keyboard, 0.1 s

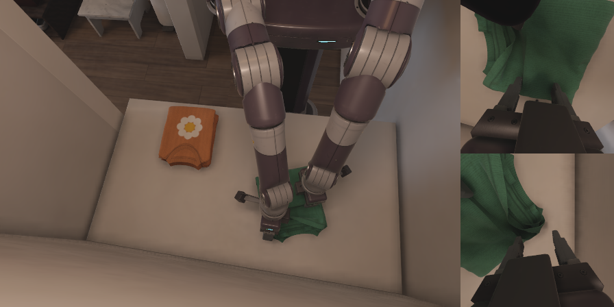R 34 858 82, -4 97 -24, -18 -25 -95, 61. L 152 873 178, 0 100 0, -17 0 99, 62. Base. Camera 916, -9 94 34, 100 9 0

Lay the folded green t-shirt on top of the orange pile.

L> f1
